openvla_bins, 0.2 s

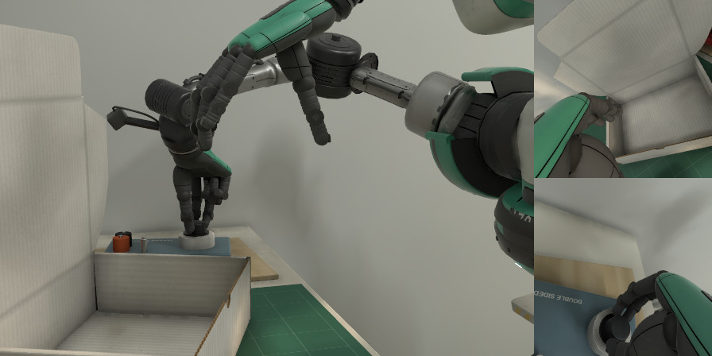R -116 70 1011, 0 99 14, 30 -14 94, 27, tips 15 25 125, 25 66 125, 7 68 126, -10 43 56, -22 42 51. L -3 -43 620, 1 99 16, 99 -4 16, 96, tips 15 12 123, 21 -106 124, 4 -106 125, -13 -107 122, -28 -104 102. Base. Camera 296, -1 -99 -15

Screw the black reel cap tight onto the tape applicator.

128 128 128 129 51 116 98 128 124 127 128 132 128 128 132 127 128 127 130 128 128 128 128 128 128 128 128 128 255 128 128 128 128 128 128 128 128 128 128 128 128 128 128 128 128 128 128
